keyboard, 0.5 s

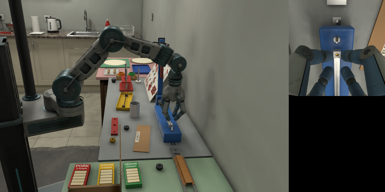R 145 496 955, 0 100 2, -77 -2 63, 29, tips 0 -24 157, 24 0 157, 0 24 158, -23 0 157. Base. Camera 608, 1 39 92, 100 -3 0

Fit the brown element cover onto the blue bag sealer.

> r17 z2 ring -2 0 1
